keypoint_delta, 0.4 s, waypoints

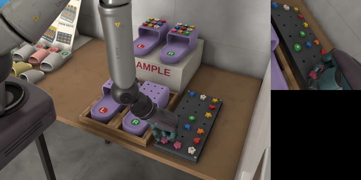R 91 640 612, 4 100 0, 100 -4 7, 9, tips 15 30 125, 15 64 126, 7 43 74, -10 40 66, -21 39 59. Base. Camera 656, 0 59 80, 100 0 0

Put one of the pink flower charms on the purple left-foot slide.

R500501500509500501492500500t500506498i500497500m500500497r500500497l500500498 B500500500
